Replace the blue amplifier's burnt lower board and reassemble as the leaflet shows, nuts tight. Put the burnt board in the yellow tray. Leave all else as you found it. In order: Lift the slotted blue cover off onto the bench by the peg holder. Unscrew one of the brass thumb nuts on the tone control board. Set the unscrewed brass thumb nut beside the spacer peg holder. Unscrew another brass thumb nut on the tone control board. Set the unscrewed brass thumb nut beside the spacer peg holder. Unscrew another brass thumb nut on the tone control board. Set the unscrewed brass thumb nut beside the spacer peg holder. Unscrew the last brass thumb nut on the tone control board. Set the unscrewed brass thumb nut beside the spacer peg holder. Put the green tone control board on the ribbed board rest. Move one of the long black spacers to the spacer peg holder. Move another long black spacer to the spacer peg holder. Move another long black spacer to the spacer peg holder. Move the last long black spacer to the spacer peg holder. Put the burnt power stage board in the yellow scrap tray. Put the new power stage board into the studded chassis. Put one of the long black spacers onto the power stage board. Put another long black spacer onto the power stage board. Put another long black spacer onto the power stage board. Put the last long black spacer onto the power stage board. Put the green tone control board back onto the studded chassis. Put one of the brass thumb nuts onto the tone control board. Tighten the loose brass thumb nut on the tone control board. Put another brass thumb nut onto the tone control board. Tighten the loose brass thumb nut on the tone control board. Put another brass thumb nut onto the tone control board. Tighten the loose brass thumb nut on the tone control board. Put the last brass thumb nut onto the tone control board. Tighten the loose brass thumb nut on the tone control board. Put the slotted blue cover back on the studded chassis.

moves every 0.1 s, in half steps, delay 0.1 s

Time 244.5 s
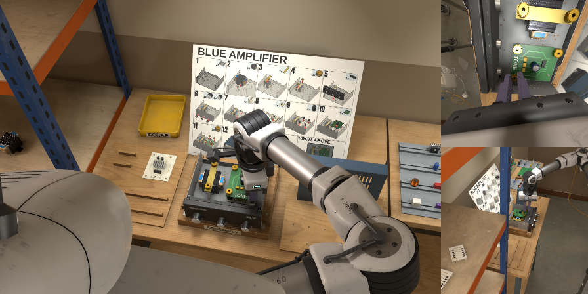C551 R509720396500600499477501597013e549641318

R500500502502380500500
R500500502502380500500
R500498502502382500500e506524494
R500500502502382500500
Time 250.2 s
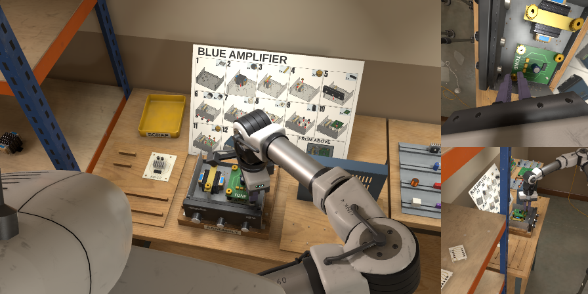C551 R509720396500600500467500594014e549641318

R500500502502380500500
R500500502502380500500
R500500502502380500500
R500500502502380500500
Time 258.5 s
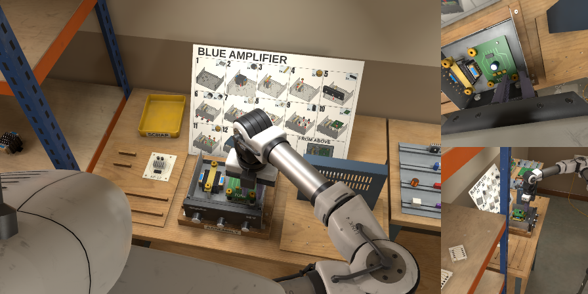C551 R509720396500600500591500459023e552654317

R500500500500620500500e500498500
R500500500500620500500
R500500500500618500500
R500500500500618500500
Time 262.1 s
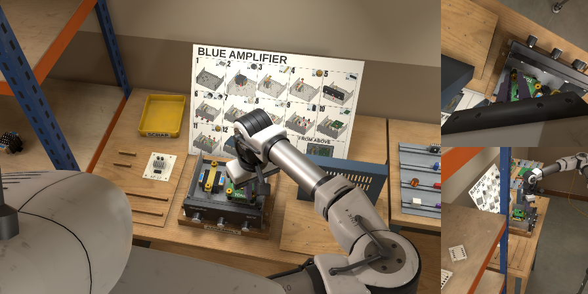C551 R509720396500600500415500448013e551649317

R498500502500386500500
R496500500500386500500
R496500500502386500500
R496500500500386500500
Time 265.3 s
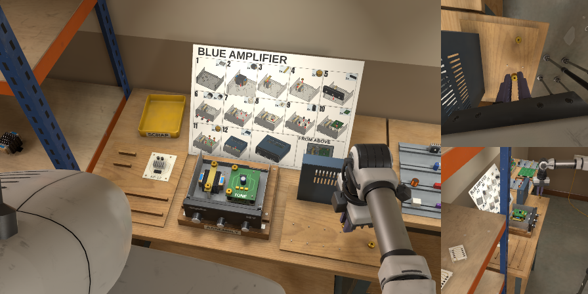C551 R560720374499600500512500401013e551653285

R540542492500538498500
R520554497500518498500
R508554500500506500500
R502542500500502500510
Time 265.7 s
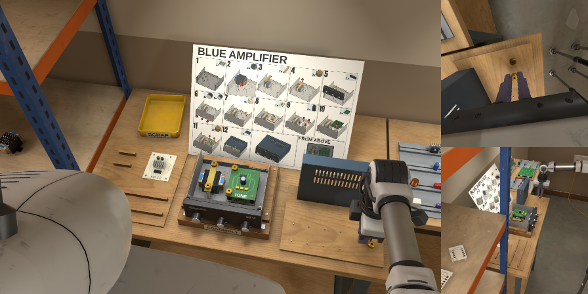C551 R571731372500600500480500402013e552658285

R498524500
hold
R500500500
hold
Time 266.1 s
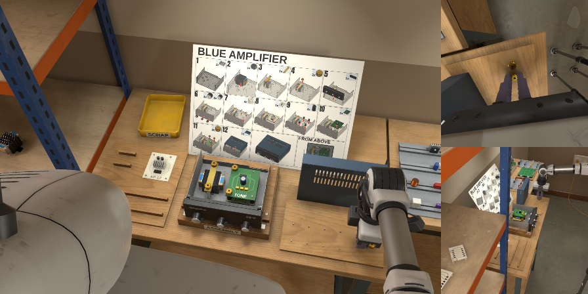C551 R571735372500600500480500402017e552661286

hold
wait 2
R500480500
R500458500
R496440502500504500500
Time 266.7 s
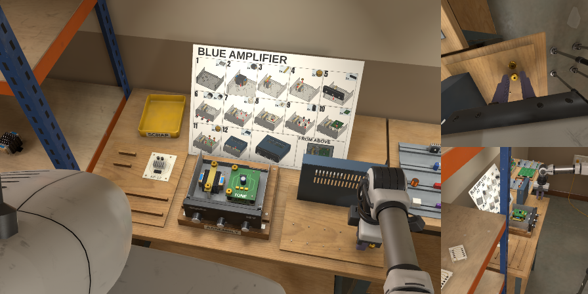C551 R571733372500600500480500402023e552660285

R488432505500512500500
R467444512500528500500
R447462519500548500500
R422474532500572502500
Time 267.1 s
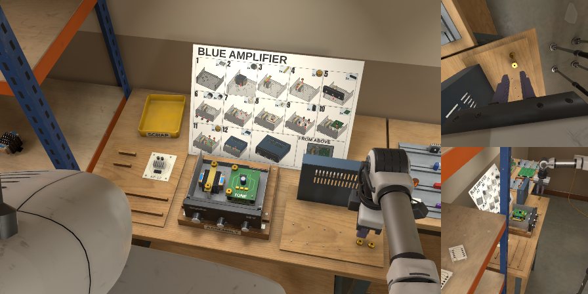C551 R567720373500600500469500405023e551653285

R402480539500590502500
R392484542500598502500e502480540
R392486540500600500500
R392486542500600500500
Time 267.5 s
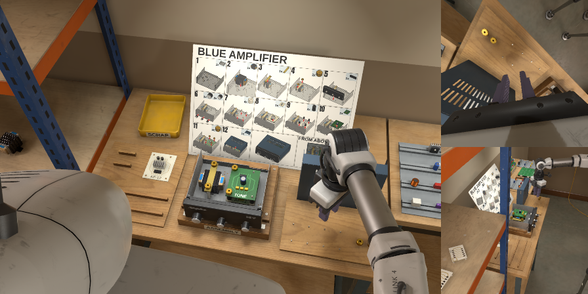C551 R548716381500600500419500441023e551647292

R393484544500600502500
R399488555502602502500
R404494567500604500500
R410500577500606502500
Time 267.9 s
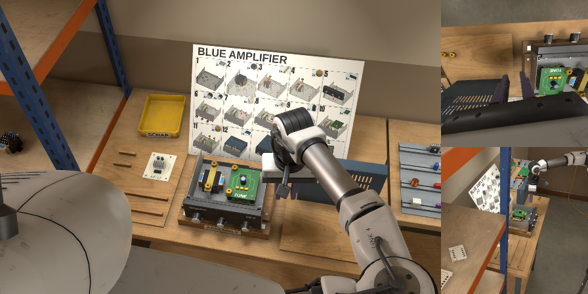C551 R525713392500600500401500512023e550640306

R413502583500604502500
R424500578500594500500
R432500566500582500500
R451500547502560500500
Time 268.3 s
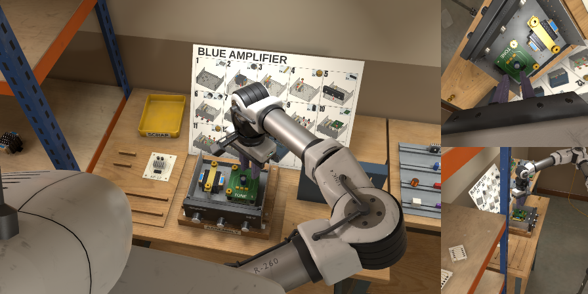C551 R506713409500600499436501577023e544635330

R470500528502538500500
R487500513502518500500
hold
R500500500500500500500
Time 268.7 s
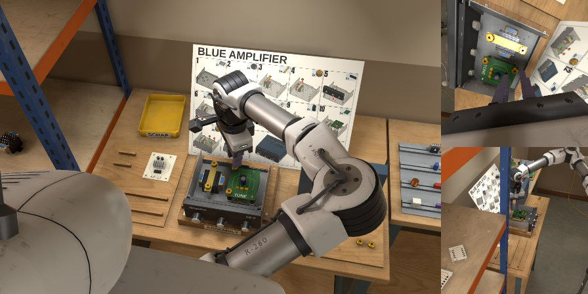C551 R499713416500600500464500593023e540634339

hold
R500502500
R502514500
R502528500e506520504
R500532500
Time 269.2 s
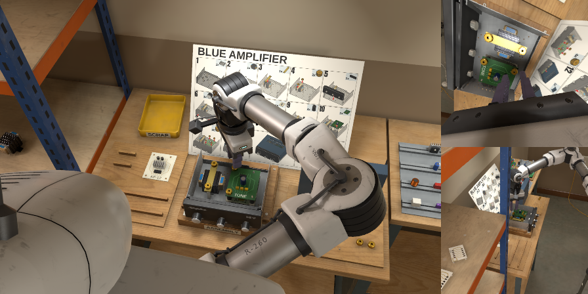C551 R499714417500600500464500593023e540634339

R498528500
R498520500
R500512500
hold
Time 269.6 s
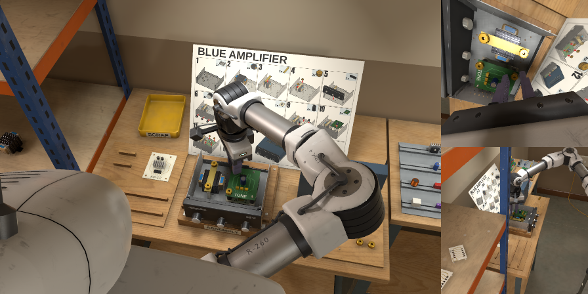C551 R499720416500600500464500593023e541638340

hold
R500498500500500500484
R500500500
hold
hold
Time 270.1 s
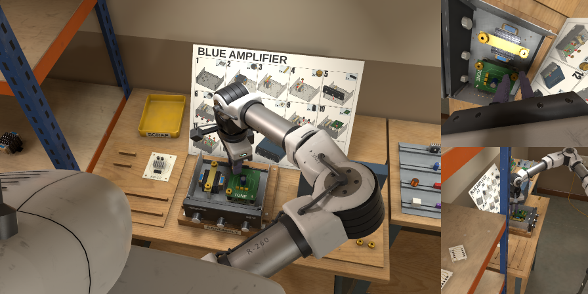C551 R499720416500600500464500593021e541638340

hold
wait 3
R500500500500450500500
R500500500500402500500
R500500500500384500500
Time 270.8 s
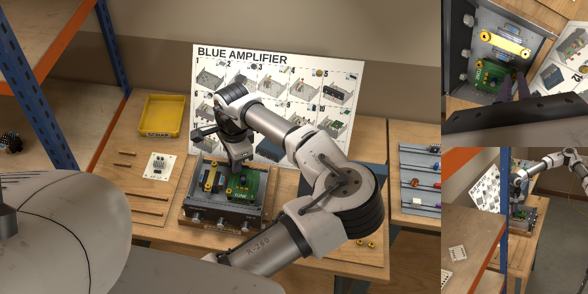C551 R499720416500600500451500587013e541639340

R500500500500382500500
R500500500500380500500
R500500500500380500500
R500500500500380500500
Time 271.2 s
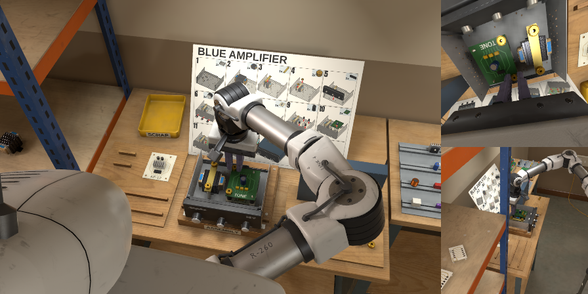C551 R499720416500600500404500528013e543643340

R500500500502382500500
R500500500502382500500
R500500500500380500500
R500500500500380498500
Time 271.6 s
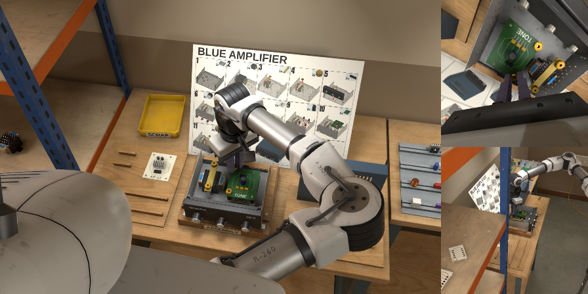C551 R499720416500600500425500434013e544647340

R500500500500380500500
R500500500500382500500
R500500500500382500500
R500500500502380500500
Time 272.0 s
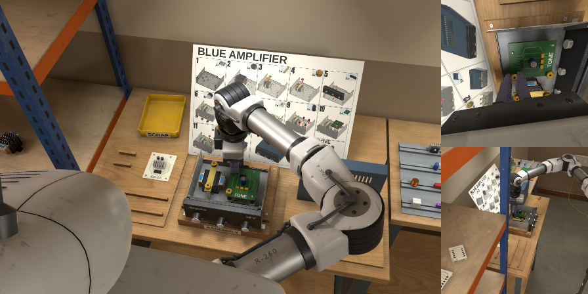C551 R499720416500600500506500400013e544650340

R500500500502380500500
R500500500500382500500
R500500500500382500500
R500500500500380498500
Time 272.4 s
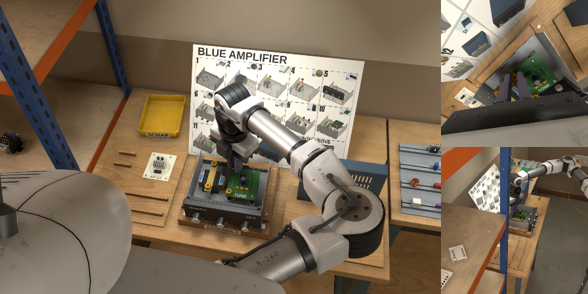C551 R499720416500600500581500442013e545653339

R500500500500388498510
R500500500500422500509
R500500500500470500500
R500500500500536500500
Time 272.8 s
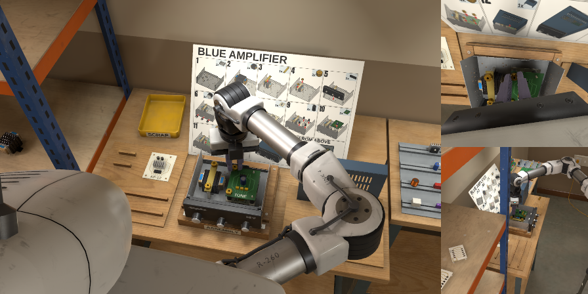C551 R499720416500600500599500515013e545654339

R500500500500590500500
R500500500500616500500e500498500
R500500500500620502500
R500500500500620502500
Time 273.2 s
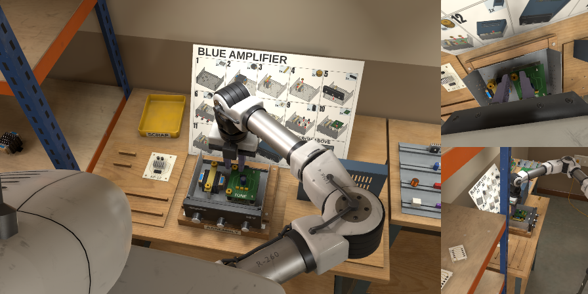C551 R499720416500600500593500463022e545653340

R500500500500620500500
R500500500500618500500
R500500500500618502500
R500500500500620502500
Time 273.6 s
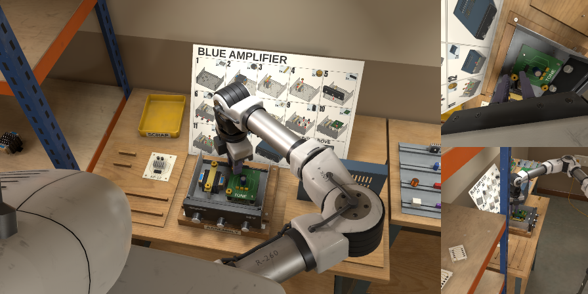C551 R499720416500600500529500404022e544651340

R500500500500620500500
R500500500500618500500
R500500500500618500500
R500500500500620500500
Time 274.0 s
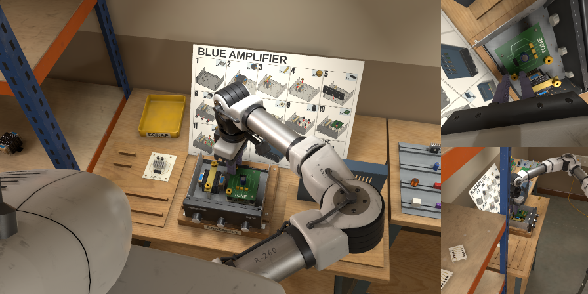C551 R499720417500600500443500418022e544648340

R500500500500620502500
R500500500500620502500
R500500500500620500500
R500500500500618500500
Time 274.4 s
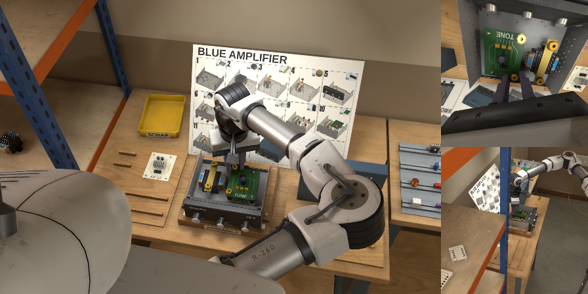C551 R499720416500600500400500493022e543645340

R500500500500618500500
R500500500500620502500
R500498500500620502500
R500500500498620500500e494484502
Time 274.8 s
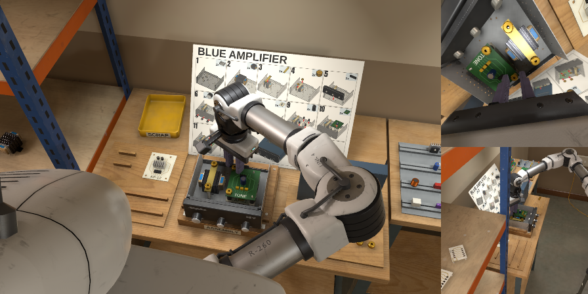C551 R499720417500600500433500574022e542640340

R500500500498618500500
R500500500500618500500
R500500500500612500485
R500500498500578500500
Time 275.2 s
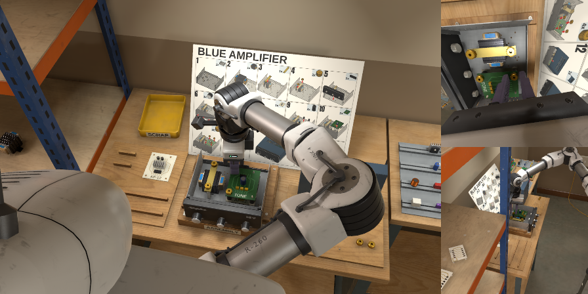C551 R499720417500600500516500599022e540636341

R500500500
R500500500500464500500
R500500500500408500500
R500500500500384500500
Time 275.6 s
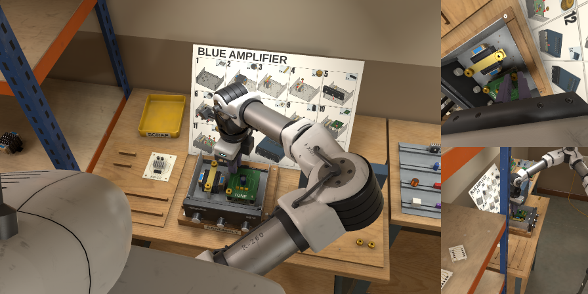C551 R499720416500600500537500593014e539634341

R500500500500382500500
R500500500500382500500
R500500500500380500500
R500500500500380500500
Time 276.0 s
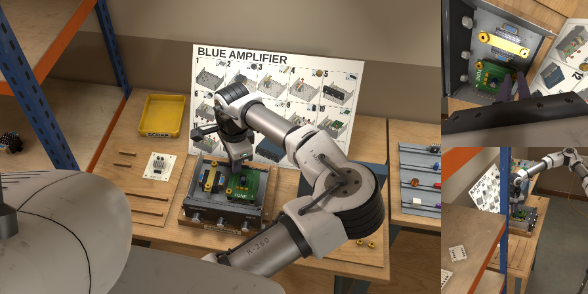C551 R499720417500600500453500588013e541639340

R500500500500380500500
R500500500502380500500
R500500500502382500500
R500500500500382500500
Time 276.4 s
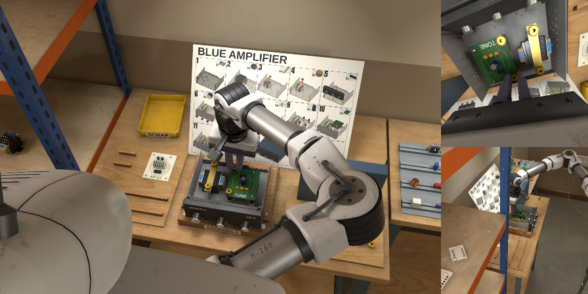C551 R499720416500600500401500517013e543644340

R500500500500380498500
R500500500502380498500
R500500500500380500500
R500500500500380500500
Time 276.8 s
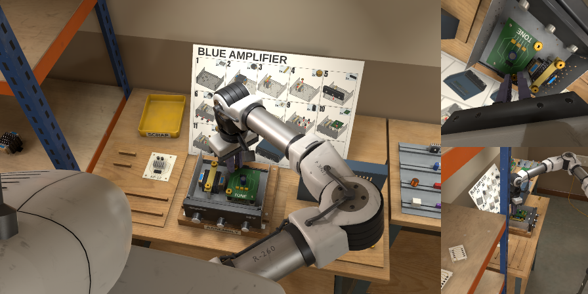C551 R499720416500600500425500434013e544647340

R500500500500382500500
R500500500500382500500
R500500500500380500500
R500500500502380500500
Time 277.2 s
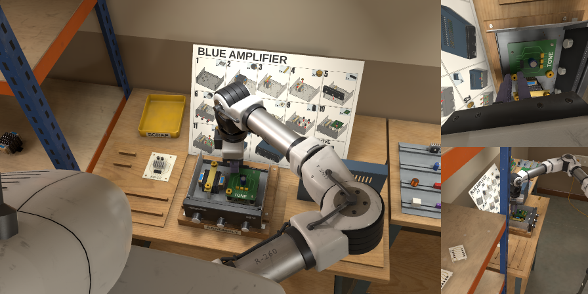C551 R499720416500600500505500400013e544650340

R500500500502380500500
R500500500500380500500
R500500500500382500500
R500500500500382500500
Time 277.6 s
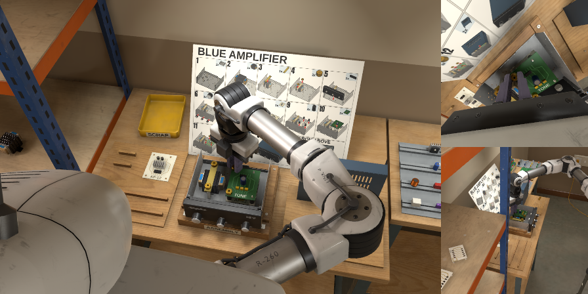C551 R499720416500600500582500442013e545653339

R500500500502388498510
R500500500502422500509
R500500500500460500500
hold
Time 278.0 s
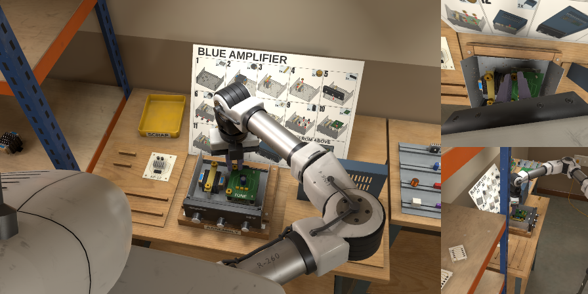C551 R499720416500600500599500511013e545654339

hold
R500500500500500500500
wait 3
R500498500500550500500
R500498500500600500500e500498500
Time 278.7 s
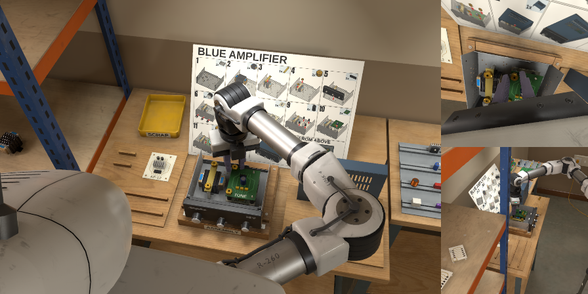C551 R499720416500600500598500521022e545654339

R500500500500618500500
R500502500500618502500
R500500500500620502500
R500500500500620500500
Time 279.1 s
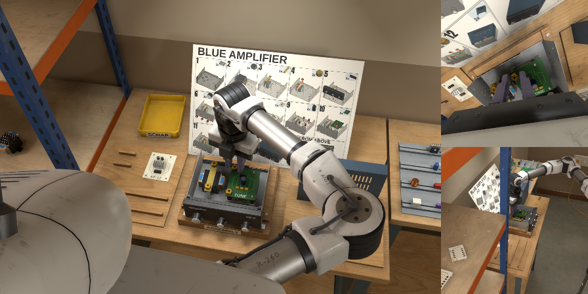C551 R499720416500600500588500453022e545653339

R500500500500620500500
R500500500500620502500
R500500500500618502500
R500500500500618500500
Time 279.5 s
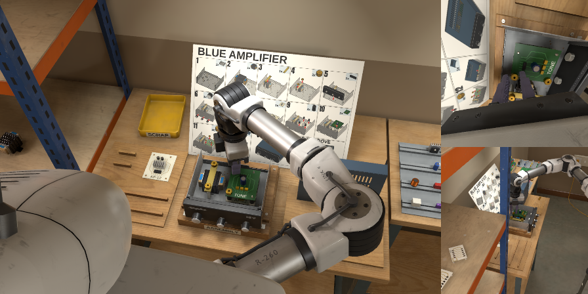C551 R499720416500600500507500400022e544651339

R500500500500620500500
R500500500500620502500
R500500500500620502500
R500500500500618500500
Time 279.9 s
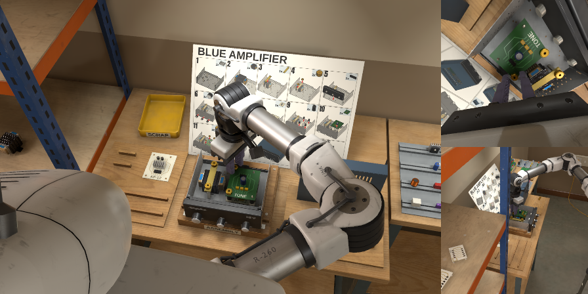C551 R499720416500600500426500432022e544647340

R500500500500618500500
R500500500500620500500
R500500500500620500500e496488502
R500500500500618500500
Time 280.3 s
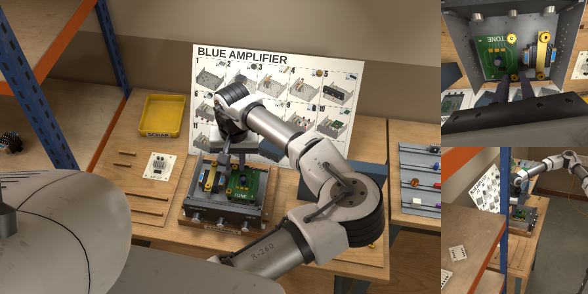C551 R499720417500600500401500516022e543643340

R500500500500618502500
R500500500500620502500
R500500500500620500500
R500500500500620500500
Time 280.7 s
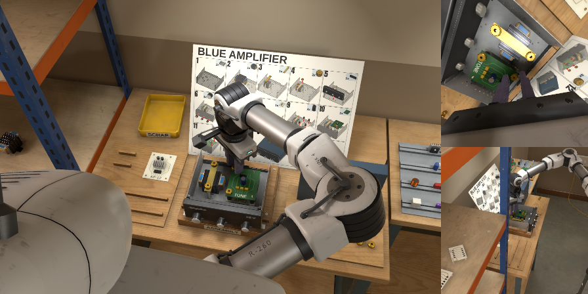C551 R499720417500600500451500587022e542640340

R500500500498620502500
R500500500500612502484
R500500500500576500500
hold
